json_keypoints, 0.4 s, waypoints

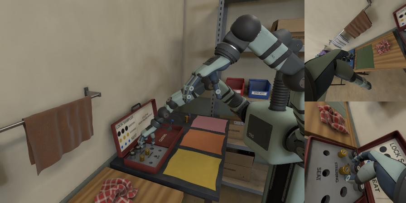R 635 -193 84, 4 -1 -100, 98 18 4, 43, tips 13 11 104, 20 67 105, 5 67 106, -8 34 55. L 520 213 472, 0 0 -100, -100 0 0, 81, tips 13 10 103, 18 -89 104, 3 -89 105, -11 -90 102. Base. Camera 734 672 616, -14 -94 -30, -99 16 -2
{"right": {"points": [630.4, -191.9, 204.1, 604.0, -198.3, 83.1, 665.9, -186.9, 85.4], "thumb": [12.5, 11.5, 104.2], "index": [20.1, 67.0, 105.5], "middle": [5.1, 67.2, 105.5], "ring": [-8.2, 34.0, 55.2]}, "left": {"points": [520.5, 213.3, 591.7, 470.0, 213.4, 471.8, 570.6, 213.4, 471.6], "thumb": [12.6, 10.3, 103.3], "index": [17.7, -89.0, 104.3], "middle": [3.4, -89.5, 105.3], "ring": [-10.5, -90.1, 102.1]}, "base": [0.0, 0.0, 0.000]}

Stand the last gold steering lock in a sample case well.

{"right": {"points": [590.7, -236.2, 227.7, 562.4, -239.1, 106.9, 625.6, -235.9, 108.6], "thumb": [12.6, 11.0, 104.2], "index": [20.1, 66.8, 105.5], "middle": [5.0, 66.8, 105.5], "ring": [-8.2, 34.0, 55.3]}, "left": {"points": [520.3, 213.3, 591.7, 470.0, 213.3, 471.8, 570.6, 213.4, 471.7]}, "base": [-0.3, 0.0, 0.000]}
